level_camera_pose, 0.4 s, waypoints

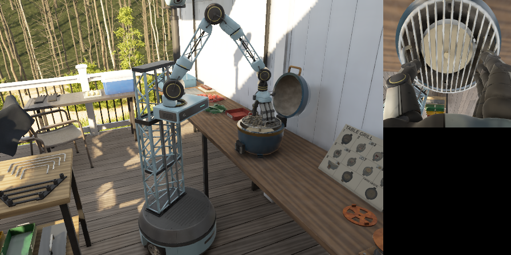R 423 645 1690, -1 100 0, 36 1 -93, 138, tips 0 -76 178, 30 86 179, 0 86 178, -30 85 179. Base. Camera 894, -2 38 92, 100 5 0
R606661673499600500536501407138t500500500i500500500m500500500r500500500 B500500500

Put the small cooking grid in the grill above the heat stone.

R605667673499600500536500407152t500462483i500518492m500519491r500523488
